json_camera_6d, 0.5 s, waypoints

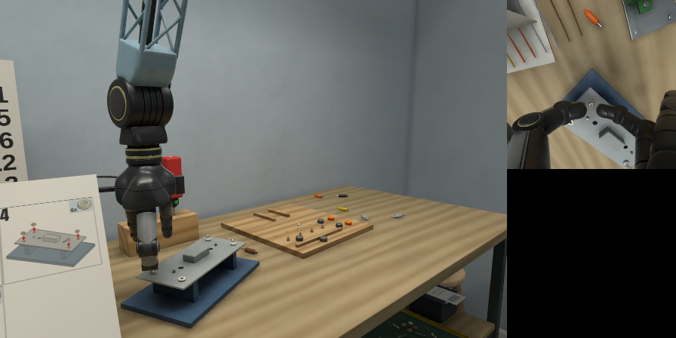R -182 165 652, 2 99 15, -24 -14 96, 14, tips 0 -20 158, 30 122 159, 0 18 160, -30 124 158. Camera 349, -2 -99 -17
{"arm": {"position": [-0.182, 0.165, 0.652], "rotation": [-0.970, 0.057, -0.236, -0.242, -0.138, 0.960], "gripper": 0.014, "thumb": [0.000, -0.020, 0.158], "index": [0.030, 0.122, 0.159], "middle": [0.000, 0.018, 0.160], "ring": [-0.030, 0.124, 0.158]}}

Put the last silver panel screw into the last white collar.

{"arm": {"position": [-0.120, 0.117, 0.720], "rotation": [-0.989, 0.046, -0.138, -0.144, -0.152, 0.978], "gripper": 0.014, "thumb": [0.000, -0.020, 0.158], "index": [0.030, 0.125, 0.156], "middle": [0.000, 0.018, 0.160], "ring": [-0.030, 0.124, 0.157]}}
